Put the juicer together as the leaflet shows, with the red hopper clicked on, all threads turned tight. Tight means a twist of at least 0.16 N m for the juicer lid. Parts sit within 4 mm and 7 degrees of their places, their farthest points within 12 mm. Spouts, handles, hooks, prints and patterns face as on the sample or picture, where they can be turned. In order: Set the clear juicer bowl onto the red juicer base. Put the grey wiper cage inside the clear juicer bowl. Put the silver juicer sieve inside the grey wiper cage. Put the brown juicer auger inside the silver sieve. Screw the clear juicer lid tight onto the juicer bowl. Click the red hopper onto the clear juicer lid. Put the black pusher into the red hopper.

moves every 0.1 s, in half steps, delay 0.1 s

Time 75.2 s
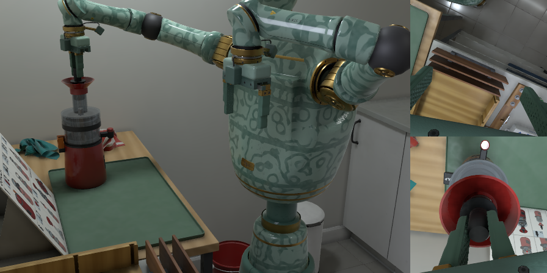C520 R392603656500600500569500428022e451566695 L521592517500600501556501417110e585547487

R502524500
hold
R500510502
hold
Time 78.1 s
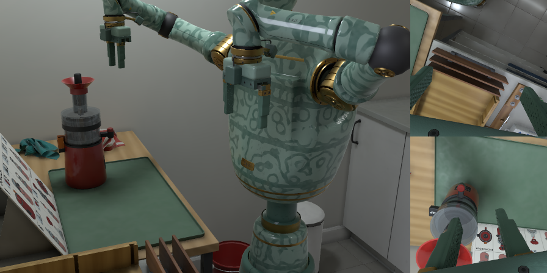C520 R425593656500600500569500428042e463567712 L521592517500600501556501417110e585547487

hold
hold
hold
hold
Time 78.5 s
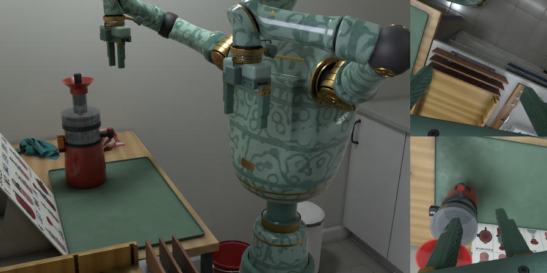C520 R425593656500600500569500428042e463567712 L521592517500600501556501417110e585547487

done
